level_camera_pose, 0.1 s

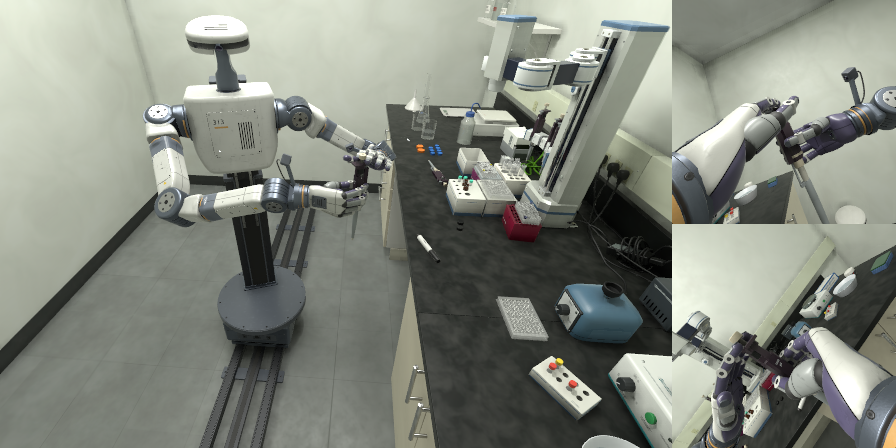R 70 440 786, 82 1 57, 57 -1 -82, 13, tips 16 31 124, 21 59 125, 4 59 124, -12 59 122, -28 56 109. L 71 442 817, -35 43 -83, -1 89 46, 31, tips 69 -87 87, 32 -129 110, 5 -137 116, -20 -129 111, -45 -109 96. Base. Camera 705, 1 58 81, 100 -1 0
R518610447582501557557499418013t500500500i500500500m500500500r500500500l500500500 L518610454465543417499589546031t500500500i500500500m500500500r500500500l500500500 B500500500

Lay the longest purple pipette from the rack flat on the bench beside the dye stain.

R517610447582501557557500418000t502520493i500490496m500498499r500496498l501499500 L518610456465543417499589546031i498502501m501499499r500500501
